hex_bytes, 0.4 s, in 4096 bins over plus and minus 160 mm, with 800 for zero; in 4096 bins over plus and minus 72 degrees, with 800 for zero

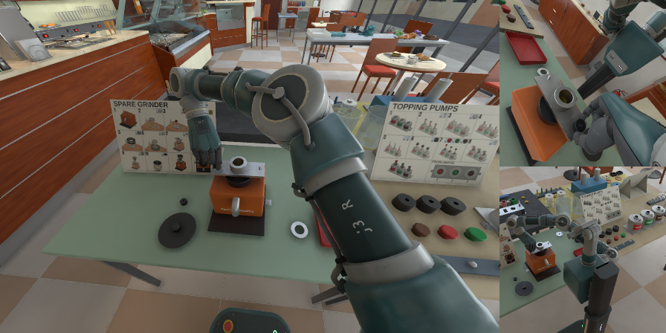R -102 354 358, 1 100 0, 39 -1 -92, 13, tips 14 28 124, 15 66 125, 7 45 63, -10 43 56, -22 42 51. Base. Head 6 46. Camera 555, 0 72 69, 100 0 0

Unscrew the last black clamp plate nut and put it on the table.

806803800807801D1BC7F80B7B68017FF85F8048007F38498047F482C8027EC825800800800800800
